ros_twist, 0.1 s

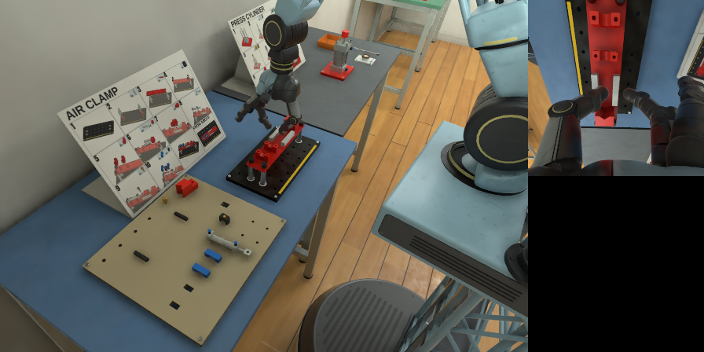R 574 -17 970, 2 0 -100, 99 15 2, 25, tips 0 -25 176, 30 108 170, 0 22 178, -30 106 171. Camera 109 683 1547, 42 -60 -68, -79 -61 5

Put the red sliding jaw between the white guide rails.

twist: {linear: {x: 0.025, y: 0.095, z: 0.081}, angular: {x: 0.01, y: -0.01, z: 1.17}}
gripper: {position: 0.038}
thumb: {thumb_x: 0.000, thumb_y: 0.000, thumb_z: 0.000}
index: {index_x: 0.000, index_y: 0.064, index_z: -0.050}
middle: {middle_x: 0.000, middle_y: 0.000, middle_z: 0.000}
ring: {ring_x: 0.000, ring_y: 0.016, ring_z: -0.012}
